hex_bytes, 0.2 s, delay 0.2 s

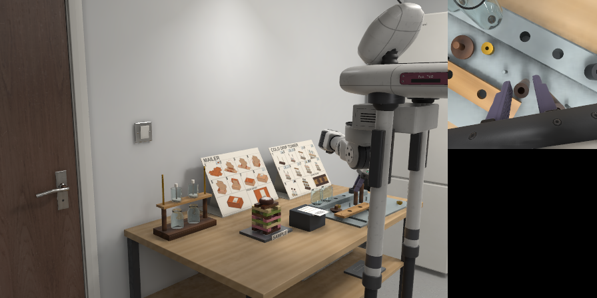R 654 544 1989, -40 92 5, 13 0 99, 33. Base. Camera 1419, 0 17 99, 100 1 0

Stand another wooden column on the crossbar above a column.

800800800800800800FEC800800800
